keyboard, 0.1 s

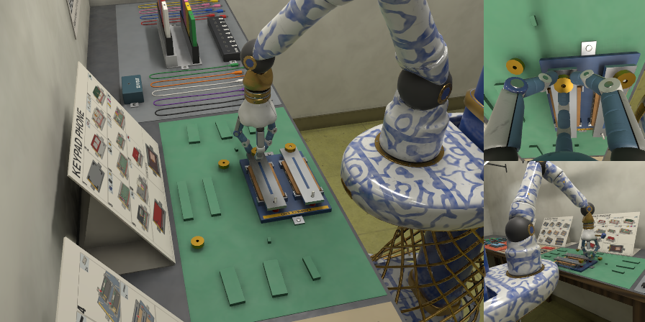R 31 716 958, 1 100 1, 93 0 -37, 21, tips 0 -19 147, 15 9 146, -17 9 146. Base. Camera 768, -1 62 79, 100 1 0

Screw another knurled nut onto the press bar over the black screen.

> x13 thumb 0 -5 1 index 6 2 2 middle -6 4 2
